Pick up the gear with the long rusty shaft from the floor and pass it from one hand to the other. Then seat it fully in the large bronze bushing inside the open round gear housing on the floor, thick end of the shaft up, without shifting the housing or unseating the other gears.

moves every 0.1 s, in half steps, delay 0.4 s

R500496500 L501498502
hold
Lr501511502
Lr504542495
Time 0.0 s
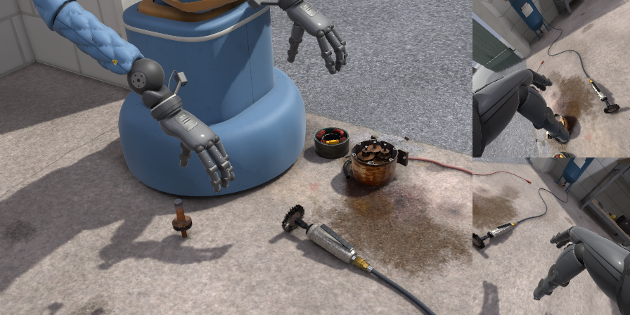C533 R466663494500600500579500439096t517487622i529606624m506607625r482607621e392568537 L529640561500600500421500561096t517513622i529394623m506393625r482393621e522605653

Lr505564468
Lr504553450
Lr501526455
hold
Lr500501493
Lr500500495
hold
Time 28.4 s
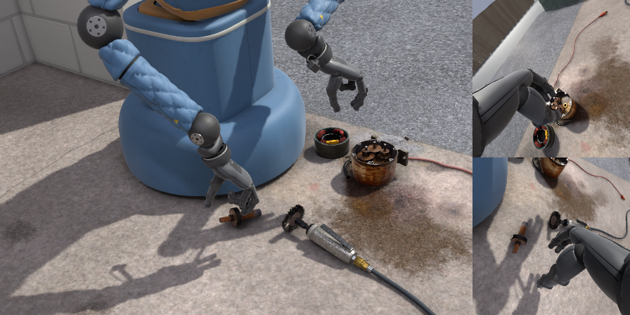C533 R473708520464593493593536508068t517504625i527587625m506588625r487540566e419597535 L549674568500600500402500482030t517476624i526430624m506430624r487460567e555604632

R513508515494534500500t500510500
R510510520494534502500t500502499i500497499m500497499
R508510525494534502500t501513497i499492498m500491497r500500498
R507510529492534502500t500503500i500499500m500499500r500500501
R508512531492534502500t500509499i500497500m500497499r500500499e528512556
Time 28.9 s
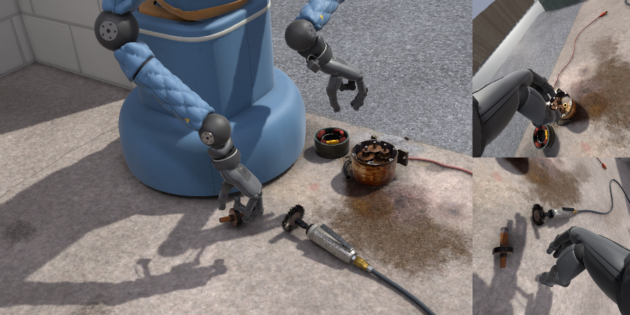C533 R478710518463593501590536476042t517514624i526572625m506574625r487540566e424603546 L549674568500600500402500482030t517476624i526430624m506430624r487460567e555604632

R505512536494534500500t499498501i500504501m500504501r500500501e525508547
R504512539494534500500e525504545
R505512542494534502500m500503501e529504543
R505512542494534502500e530504541
R503512543494534500500e530502541
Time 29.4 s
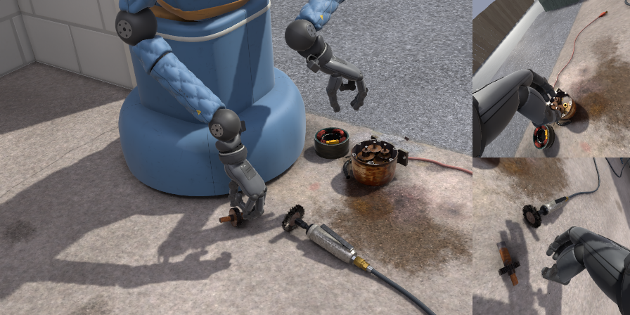C533 R481714526463592509576536446027t517525623i525568624m506568624r487540566e431608563 L549674568500600500402500482030t517476624i526430624m506430624r487460567e555604632

R502512546494534500500e529500537
R501510544496530501500e522500524
R500508534496524501500e516502512
R501506523498516501500e510502505
R500502515498510501500e506502500
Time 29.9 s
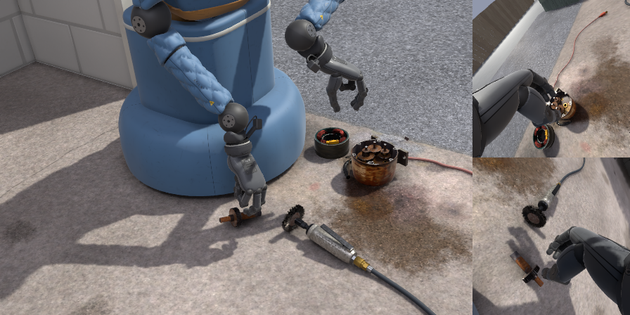C533 R482719538467593516552532421030t517523623i526570625m506571625r487540566e440608577 L549673568500600500402500482030t517476624i526430624m506430624r487460567e555604632

R500500506e502502493
R501498502500502500500e499502490
R501498502e498502488
Re498500488
hold
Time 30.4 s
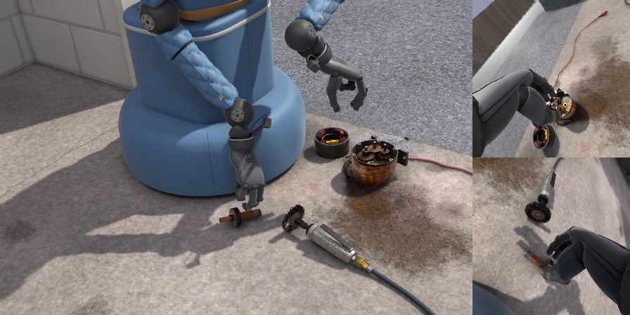C533 R482721545469593520537531412030t517523623i526570625m506571625r487540566e442609579 L549674568500600500402500482030t517476624i526430624m506430624r487460567e555604632

hold
hold
R500520500t500502500i500499500m500499500e515508481
R500542500t501507499i500497499m500497499r500500499e534514462
R497550499t500502500i500499500m500499500r500501500e549514461
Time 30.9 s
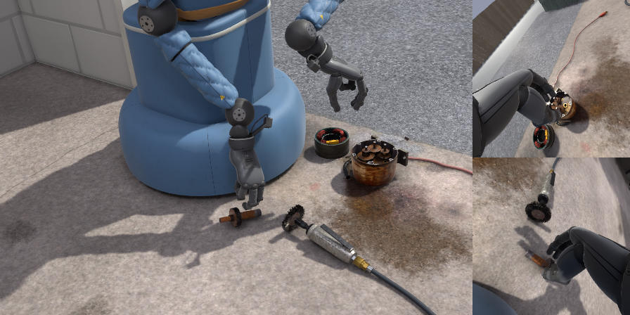C533 R482721546469593520537531412030t517523623i526570625m506571625r487540566e441609577 L550673568500600500402500482030t517476624i526430624m506430624r487460567e554604632

R500546500t500499500r500500501e561510466
R501536502r500500501
R501524502
R498514501
R500506500
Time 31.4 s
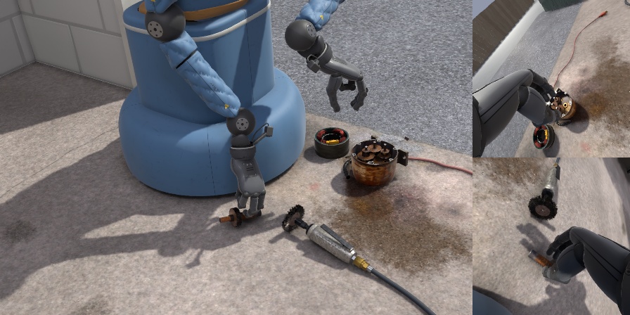C533 R482730546469593520536531412025t517527623i525569624m506569624r487541566e450611569 L549674568500600500402500482030t517476624i526430624m506430624r487460567e555604632

hold
hold
Ri500503501
Ri500504501
hold
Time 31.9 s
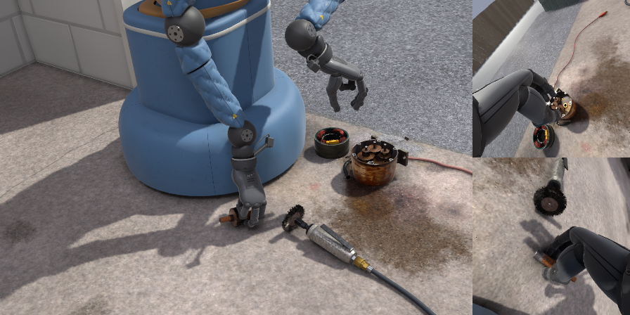C533 R482736546470593520537530412027t517524623i525567624m506569624r487540567e457612566 L549673568500600500402500482030t517476624i526430624m506430624r487460567e555604632

Ri500505501
Rt500502500i500501501m500497500
Rt500504500i500498501m500495500
Ri500497500
Rt500504500i500496500m500495500
Rt500499500i500495500m500495500
Rm500495500
Ri500501500m500498500
Rt501515496i500495498m500494497r500500498
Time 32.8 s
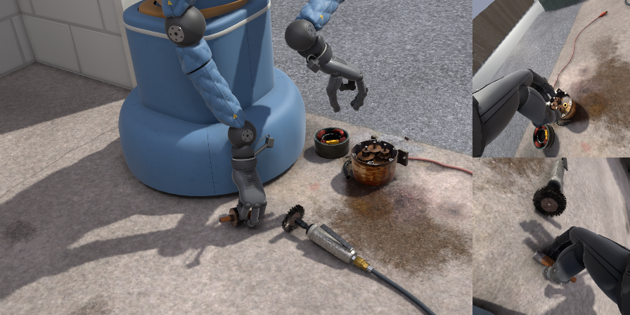C533 R482736545470593519537530412022t517527623i525565625m506565625r487540567e458612566 L549674568500600500402500482030t517476624i526430624m506430624r487460567e555604632

Rt503530490i499488495m500488494r500500497
Rt505539482i498481492m500483490
Rt504534485i499483493m500484491r500500497
Rt503527490i499486495m500486493r500500497
Rt503525491
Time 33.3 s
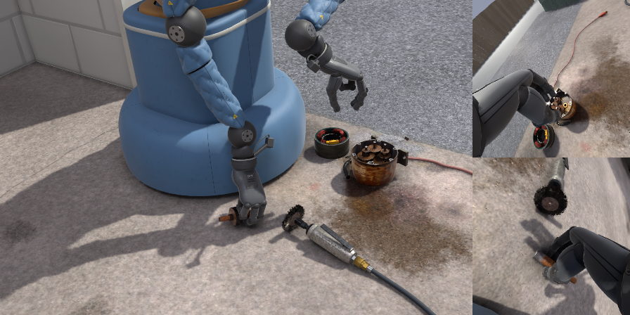C533 R482736546470593520537531412015t517529623i525561624m506561624r487540566e458612566 L549674568500600500402500482030t517476624i526430624m506430624r487460567e555604632

Rm500486494r500500497
hold
hold
Rt504526490r500501497
hold
